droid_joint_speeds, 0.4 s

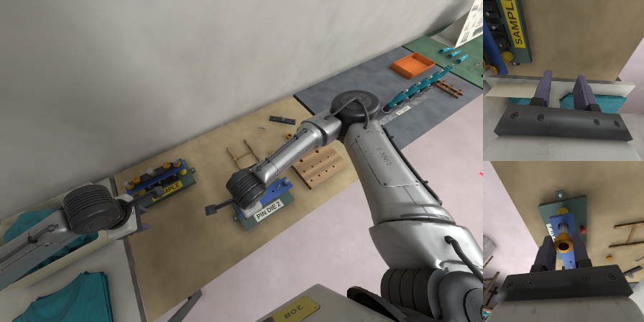R joints 83 31 -102 135 75 -83 8, 321 -84 164, 1 0 -100, 99 11 1, 30. L joints 76 55 -85 128 80 -90 -17, 400 221 196, 0 0 -100, -100 0 0, 38. Torso joints 370. Base. Head -24 62. Camera 218 -26 700, 42 -19 -89, -41 -91 0

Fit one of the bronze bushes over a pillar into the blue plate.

[-0.03, 0.00, -0.02, -0.01, -0.04, 0.01, 0.00, 1.00, 0.00, 0.00, 0.00, 0.00, 0.00, 0.00, 0.00, 0.59, 0.000, 0.000, 0.000, 0.000, 0.00, 0.00]
